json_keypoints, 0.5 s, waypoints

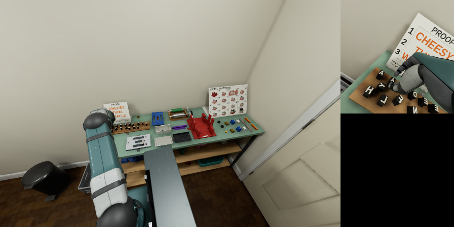R 241 -717 50, 22 -1 -98, -7 -100 0, 12, tips 15 28 124, 15 65 125, 6 44 74. Base. Head -105 41. Camera -82 91 797, -20 -73 -66, -97 26 0
{"arm": {"points": [215.1, -715.7, 166.8, 242.2, -701.4, 49.7, 240.0, -732.8, 49.6], "thumb": [14.8, 27.9, 124.2], "index": [15.2, 65.2, 125.4], "middle": [6.5, 43.8, 74.4]}, "base": [0.0, 0.0, 0.000], "head": [-1.834, 0.721]}

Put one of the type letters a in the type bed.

{"arm": {"points": [215.1, -715.3, 160.2, 242.0, -703.6, 43.0, 240.2, -730.7, 43.0], "thumb": [14.8, 32.9, 124.2], "index": [15.2, 60.2, 125.4], "middle": [6.4, 43.8, 73.8]}}
